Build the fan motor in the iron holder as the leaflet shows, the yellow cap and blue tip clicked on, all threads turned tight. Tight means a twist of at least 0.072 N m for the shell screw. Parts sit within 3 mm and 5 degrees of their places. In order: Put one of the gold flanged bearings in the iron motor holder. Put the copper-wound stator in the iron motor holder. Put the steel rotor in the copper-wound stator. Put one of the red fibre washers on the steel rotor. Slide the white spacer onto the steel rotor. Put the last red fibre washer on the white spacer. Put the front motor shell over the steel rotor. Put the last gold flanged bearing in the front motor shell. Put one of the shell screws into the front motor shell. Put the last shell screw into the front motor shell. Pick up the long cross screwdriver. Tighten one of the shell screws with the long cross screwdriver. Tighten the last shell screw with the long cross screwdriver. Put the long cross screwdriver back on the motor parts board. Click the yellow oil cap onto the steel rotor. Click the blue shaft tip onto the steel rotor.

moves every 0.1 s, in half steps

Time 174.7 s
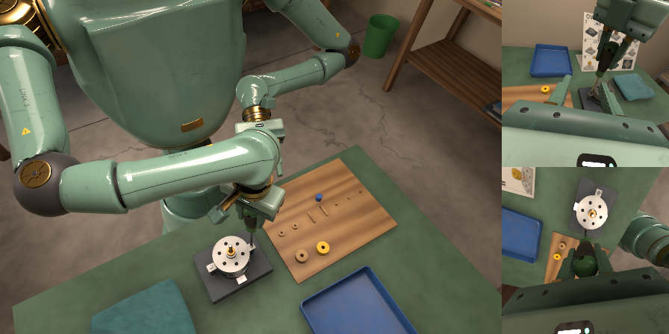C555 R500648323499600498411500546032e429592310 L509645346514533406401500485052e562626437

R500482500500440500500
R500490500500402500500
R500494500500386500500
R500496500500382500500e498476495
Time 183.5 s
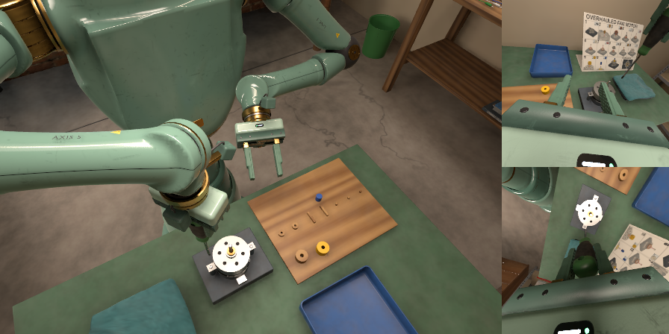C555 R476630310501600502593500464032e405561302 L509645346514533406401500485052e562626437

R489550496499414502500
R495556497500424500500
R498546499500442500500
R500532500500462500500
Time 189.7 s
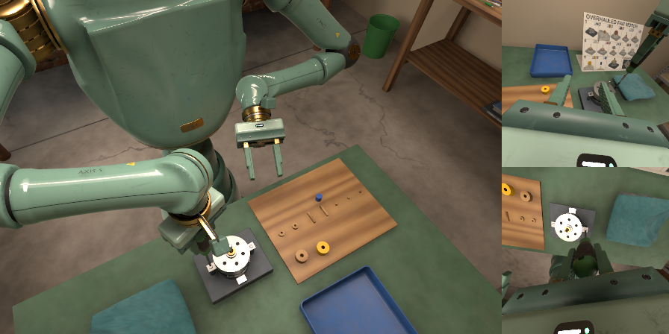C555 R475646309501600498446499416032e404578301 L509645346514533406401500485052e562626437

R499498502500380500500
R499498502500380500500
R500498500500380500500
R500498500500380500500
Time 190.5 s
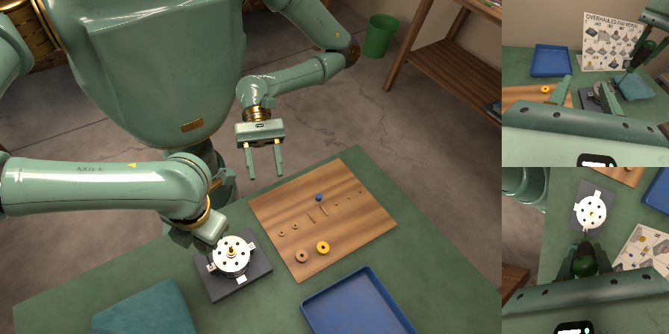C555 R475645309501600502592500462032e406568301 L509645346514533406401500485052e562626437

R500500500499380502500
R499502502500380500500
R499504502500388500500
R499508502500430500500
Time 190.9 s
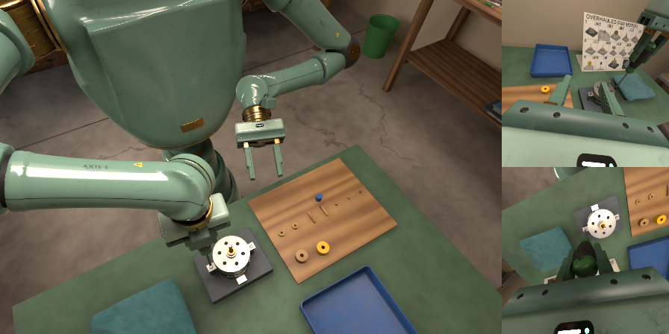C555 R475646310499600503593500536032e408565302 L509645346514533406401500485052e562626437

R500514500
R500514500500504500500
R498508499500520500500
R500506500500556500500
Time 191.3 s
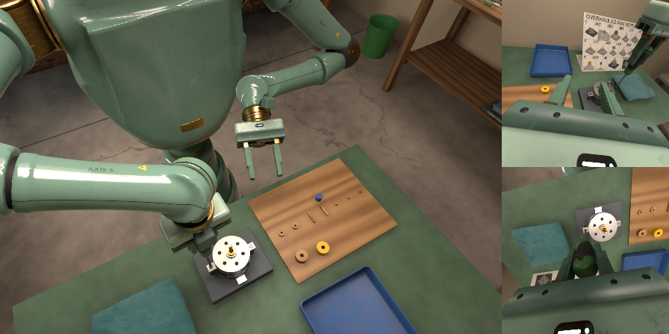C555 R475648310498600503586500552032e409566302 L509645347514533406401500485052e562626437

R500506500500594500500
R498506499500612500500
R498506499499616497500
R498506499499616497500
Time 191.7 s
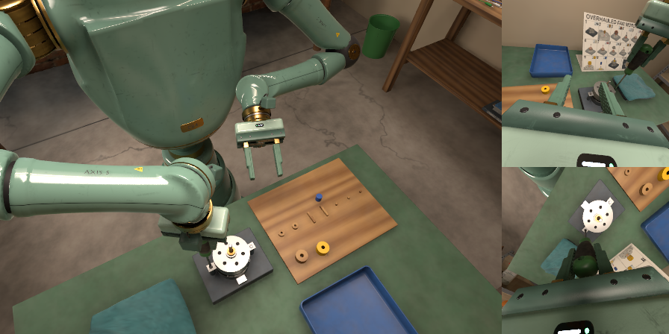C555 R475648310500600503598500478032e407569302 L509645347514533406401500485052e562626437

R498506499500616500500
R501506498500616500500
R500506500500616500500
R498506499499616497500e485532498
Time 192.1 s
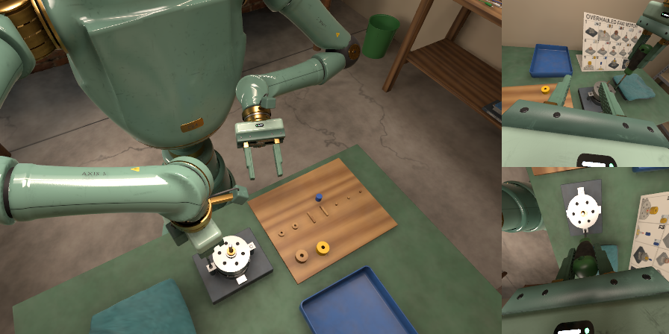C555 R476648309501600501549501413032e406573301 L509645347514533406401500485052e562626437

R498506499499616497500
R498506499501616498500
R500506500500616500500
R500506500500616500500
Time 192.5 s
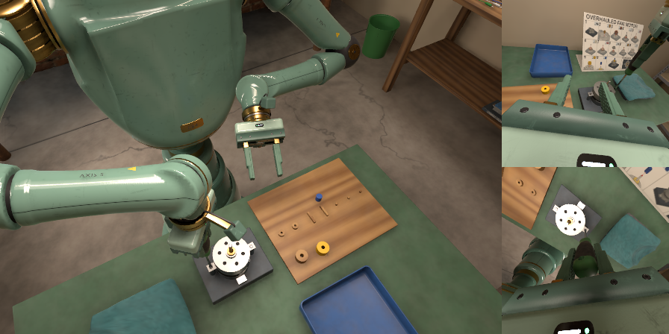C555 R475648309502600500479500402032e404578301 L509645347514533406401500485052e562626437

R500506500498616499500
R498506499499616497500
R498506499499616497500
R500506500501616498500
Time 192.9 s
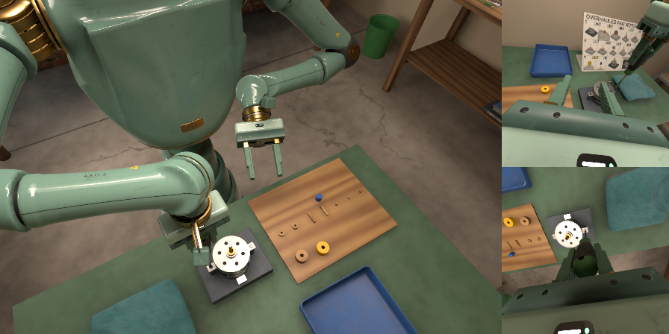C555 R475648310501600497409499459032e404583302 L509645347514532406401500485052e562626437

R500506500500616500500
R500506500500616500500
R500506500501616498500
R498506499499616497500
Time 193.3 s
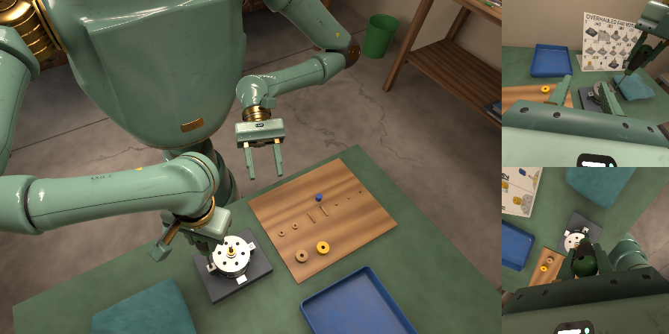C555 R476648310498600498409499540032e405589303 L509645347514532406401500485052e562626437

R500506500499608497500
R500506500500570500500
R500506500500528500500
hold
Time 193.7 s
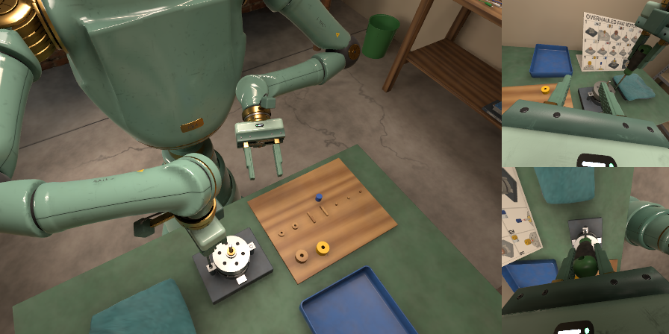C555 R476648310497600498440499580032e405593303 L509645347514532406401500485052e562626437

R498506499
R498504499
R500494500500492500500
R500484500500478500500
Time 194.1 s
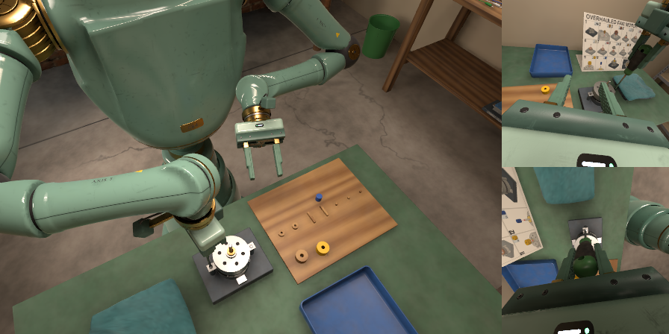C555 R475648310497600499440499580032e405592303 L509645347514533406401500485052e562626437

R500482500500442500500
R500490500500404500500
R498496499500384500500
R498498499500382500500
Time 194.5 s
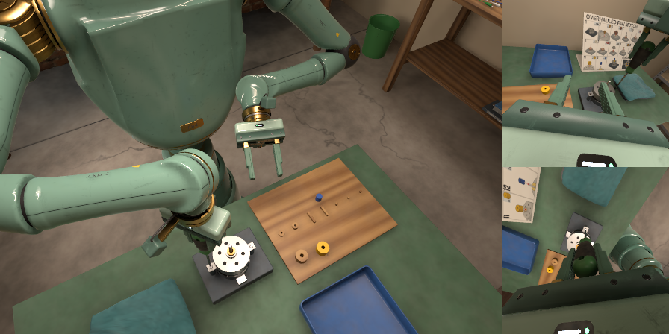C555 R475646309498600498405499530032e405586302 L509645347514532406401500485052e562626437

R500498500500380500500
R499498502500380500500
R499498502500380500500e495480497
R500498500500380500500
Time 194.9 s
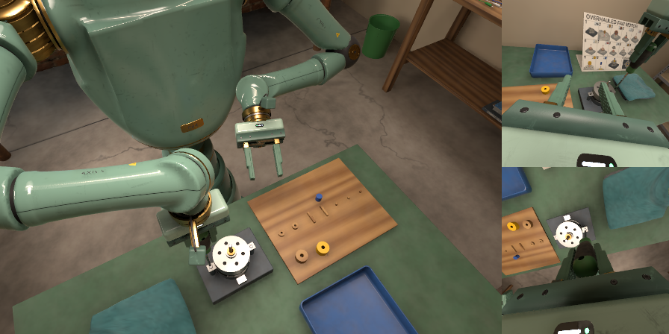C555 R475646309500600498411499455032e404581301 L509645346514533406401500485052e562626437

R500498500500382500500
R500498500500382500500
R499498502500380500500
R500498500500380500500
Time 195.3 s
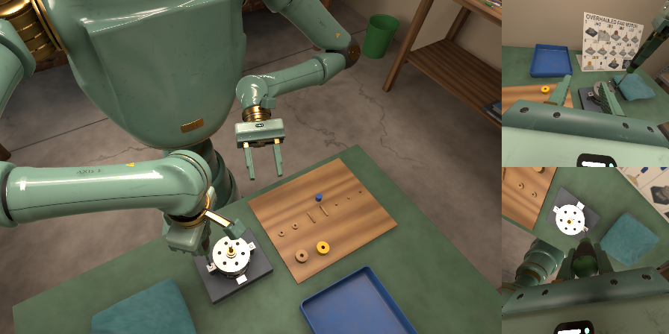C555 R475646309502600499488500401032e404576301 L509645346514533406401500485052e562626437

R500498500500380500500
R500498500500380500500
R500498500500380500500
R499498502500380500500
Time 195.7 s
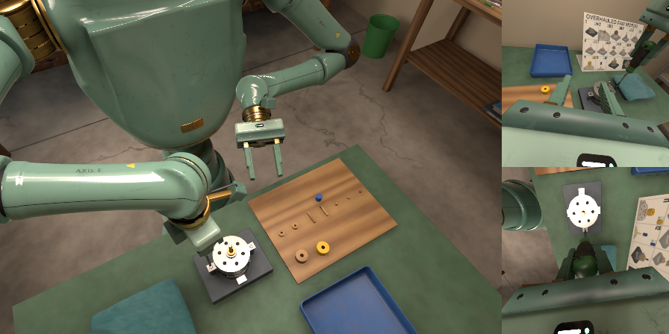C555 R475646309502600502569500427032e405571301 L509645346514533406401500485052e562626437

R499498502500382500500
R499498502499380502500
R499498502499380502500
R500498500500380500500
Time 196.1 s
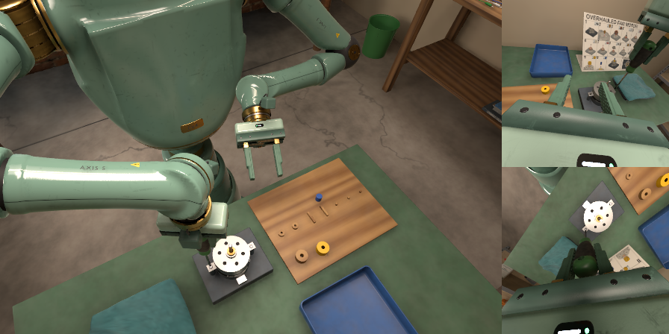C555 R475646310499600502600500506032e407567302 L509645346514533406401500485052e562626437

R500502500500382500500
R499504502499388502500
R499510502499428502500
R500514500
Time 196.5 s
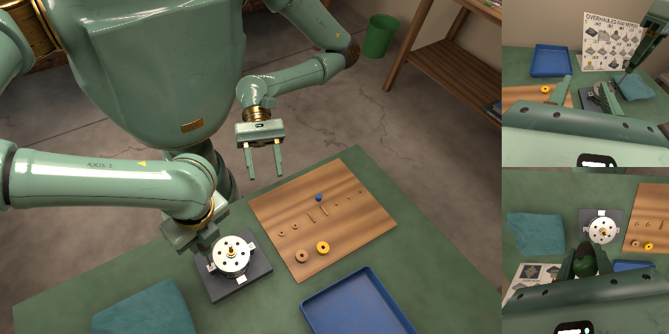C555 R475647310498600502570500571032e410564302 L509645346514533406401500485052e562626437

R500512500500504500500
R500508500500522500500
R499506502500560500500
R498506499500596500500
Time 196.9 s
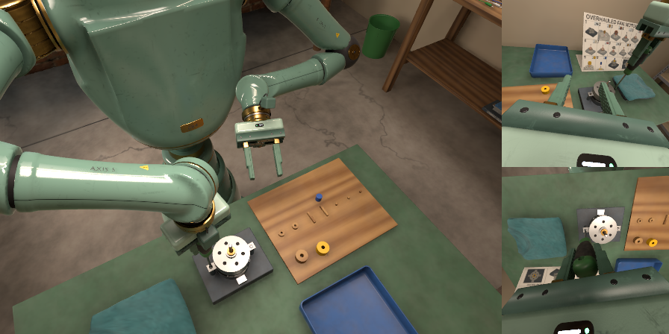C555 R475648310497600502577500564032e410566302 L509645347514532406401500485052e562626437

R498506499501616498500
R498506499501620498500
R500506500498620499500
R500506500500620500500
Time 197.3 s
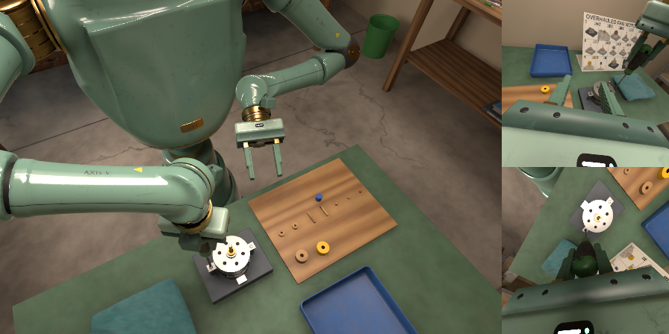C555 R475648310500600502597501477032e407569302 L509645347514533406401500485052e562626437

R498506499501620498500e483532497
R498506499499622497500
R498506499499622497500
R500506500501620498500
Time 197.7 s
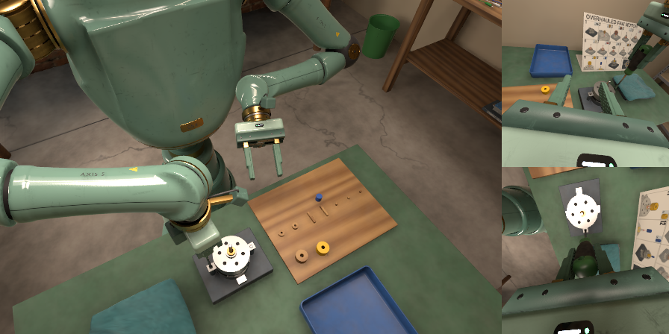C555 R475648310502600501545500411032e405574301 L509645347514532406401500485052e562626437

R501506498500620500500
R501506498500622500500
R498506499499622497500
R498506499499620497500
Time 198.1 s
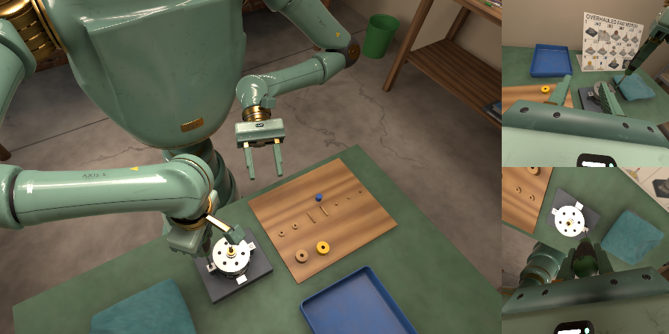C555 R475648310501600499460499408032e404579301 L509645347514533406401500485052e562626437

R498506499499620497500
R500506500500620500500
R500506500500620500500
R498506499500622500500
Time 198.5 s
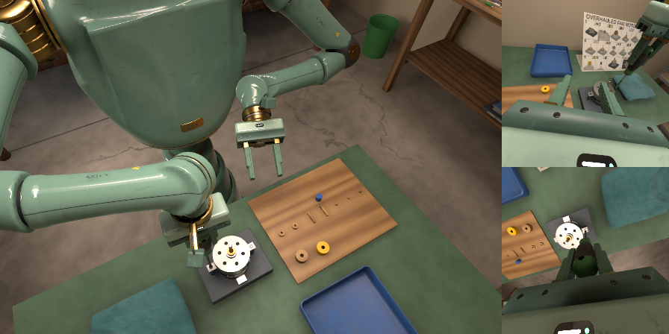C555 R476648310500600497404499470032e404585302 L509645347514533406401500485052e562626437

R498506499499622497500
R498506499498614499500
R498506499500572500500
R498506499500528500500
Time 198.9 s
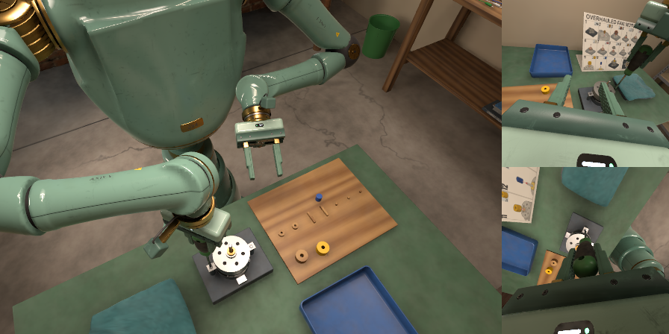C555 R475648310498600497408499539032e405589303 L509645347514532406401500485052e562626437

hold
hold
R498494499500494500500
R500484500500480500500
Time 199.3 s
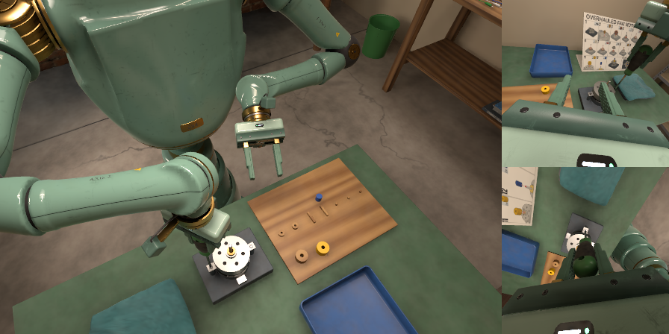C555 R475648310498600497410500544032e404589303 L509645347514532406401500485052e562626437

R500482500500444500500
R500490500500410500500
R498496499500394500500e497480496
R500498500500390500500
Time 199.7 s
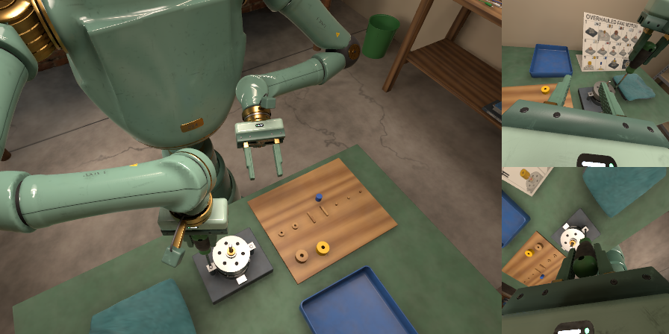C555 R475646309500600497401499487032e404585302 L509645347514533406401500485052e562626437

R500498500500390500500
R500498500498390499500
R499498502498390499500
R500496500500390500500
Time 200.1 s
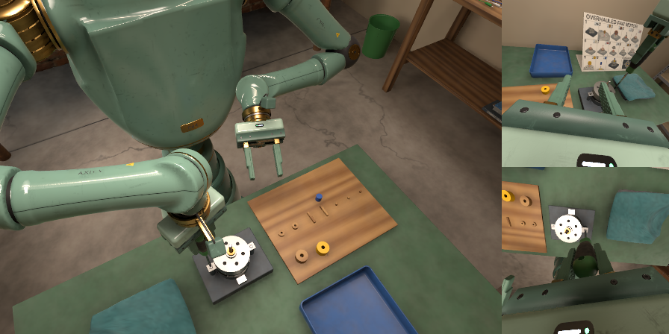C555 R475646309502600498441499420032e403580301 L509645346514532406401500485052e562626437

R500498500500388500500
R500498500500390500500
R500498500500390500500
R500498500500390500500
